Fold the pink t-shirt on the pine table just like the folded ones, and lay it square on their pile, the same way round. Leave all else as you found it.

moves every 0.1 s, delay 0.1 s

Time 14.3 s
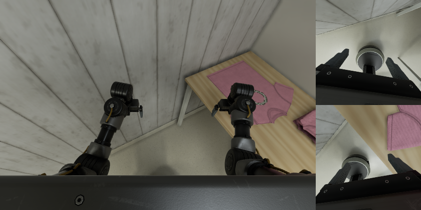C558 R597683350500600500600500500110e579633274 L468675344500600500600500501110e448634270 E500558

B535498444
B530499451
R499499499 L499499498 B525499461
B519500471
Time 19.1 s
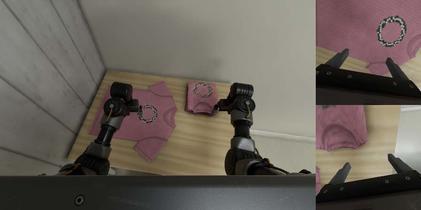C558 R596683350500600499600500501110e579633273 L468675343500600499600500501110e448634268 E500558

hold
hold
hold
hold
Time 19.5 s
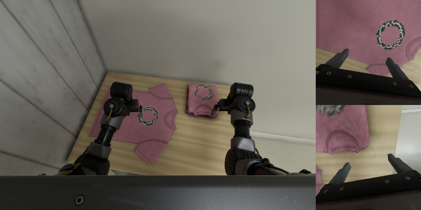C558 R596682351500600500600500501110e579633276 L468674344500600500600500501110e448635271 E500558

hold
hold
hold
hold
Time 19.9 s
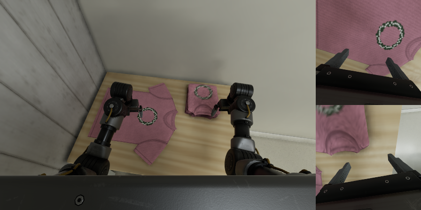C558 R596683350500600500600500501110e579633274 L468675344500600500600500501110e448634270 E500558

hold
hold
hold
hold
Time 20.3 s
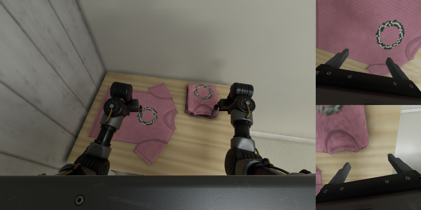C558 R596683351500600500600500501110e579633275 L468674344500600500600500501110e448635270 E500558

hold
hold
R496494504500504500460e495497507 L495495503500496500460
R492488508500509500460e493496511 L490490507500493500460
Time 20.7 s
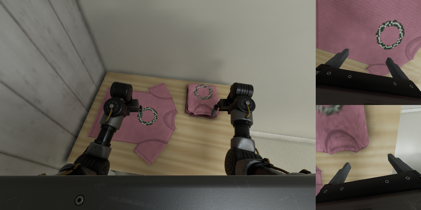C558 R596683351500600500600500501110e579633275 L468674344500600500600500501110e448635270 E500558

R489484510500512500460e493495512 L487487510500491500460e500497509
R489483511500512500500 L486487510500490500460
R488482511500513500460 L485486510500489500462
R487483511500513500465 L485486511500489500500
